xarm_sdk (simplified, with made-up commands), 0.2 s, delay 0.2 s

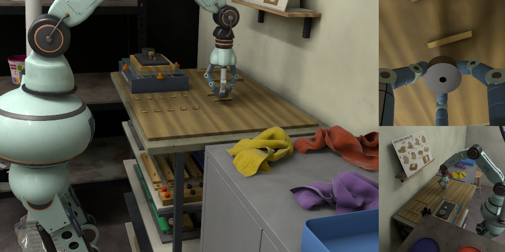R 547 -30 68, 0 0 -100, 68 -73 0, 42, tips 0 -28 146, 26 15 146, -26 15 146. Base. Camera -3 -1356 495, 29 88 -37, 95 -30 3
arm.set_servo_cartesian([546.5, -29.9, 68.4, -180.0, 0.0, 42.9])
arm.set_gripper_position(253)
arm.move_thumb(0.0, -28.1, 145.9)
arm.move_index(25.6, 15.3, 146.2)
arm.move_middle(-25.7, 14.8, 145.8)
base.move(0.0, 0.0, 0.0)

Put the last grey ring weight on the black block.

arm.set_servo_cartesian([534.4, -9.7, 155.9, -180.1, -0.1, 42.0])
arm.set_gripper_position(166)
arm.move_thumb(0.0, -1.6, 133.8)
arm.move_index(-6.6, -3.8, 126.9)
arm.move_middle(6.0, -2.6, 127.8)
